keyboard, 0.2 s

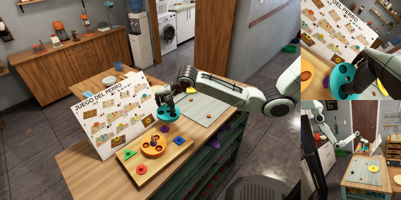R 2 555 656, -2 100 2, -62 -3 78, 49, tips 20 9 149, 19 102 150, 8 54 76, -14 51 67. Base. Camera 1590, -8 59 80, 99 13 0

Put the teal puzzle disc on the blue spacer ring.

> a21 r12 s42 x15
